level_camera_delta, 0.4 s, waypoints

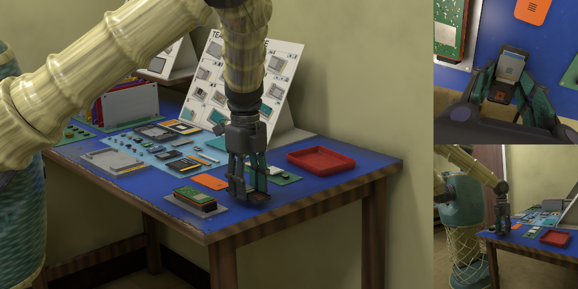R 34 609 1496, -1 100 -1, 80 1 60, 47. Base. Camera 645, -2 32 95, 100 6 0

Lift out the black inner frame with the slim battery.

R499516501500500499491 B500500500
